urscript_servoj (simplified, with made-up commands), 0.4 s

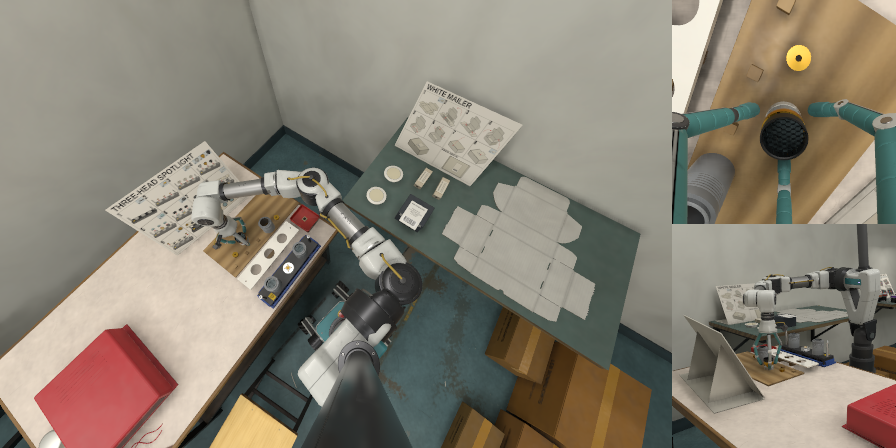R joints 95 12 -93 64 -91 86 -135, 635 47 33, 0 0 -100, 99 13 0, 60, tips 0 -37 200, 31 18 200, -31 18 200. Torso joints 250. Base. Camera 133 -43 987, 25 -25 -93, -70 -71 0
servoj([1.6496, 0.2140, -1.6222, 1.1241, -1.5941, 1.4946, -2.3572])
rq_move(168)
set_thumb([0.000, -0.037, 0.200])
set_index([0.031, 0.018, 0.200])
set_middle([-0.031, 0.018, 0.200])
set_torso([0.250])
set_base([0.000, 0.000, 0.0000])

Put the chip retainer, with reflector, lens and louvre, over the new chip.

servoj([1.6332, 0.2123, -1.6288, 1.1202, -1.6050, 1.4764, -2.3575])
set_thumb([0.000, -0.035, 0.200])
set_index([0.030, 0.017, 0.200])
set_middle([-0.030, 0.017, 0.200])
set_base([0.000, 0.000, -0.0001])
